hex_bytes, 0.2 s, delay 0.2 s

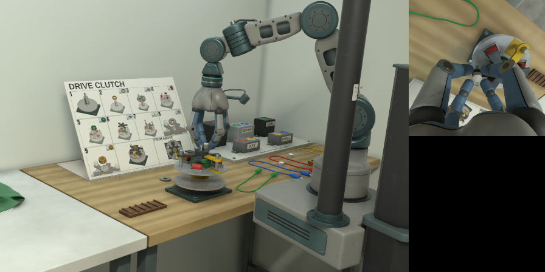R 34 361 1464, 0 100 0, -86 0 -51, 26, tips 0 -22 157, 23 0 158, 0 23 158, -23 0 158. Base. Camera 1315, 2 23 97, 100 -7 0

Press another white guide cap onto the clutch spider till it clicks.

7DC76D73C7F27EC81CD068007E87FF8198007FE8008168007EE800804800800800
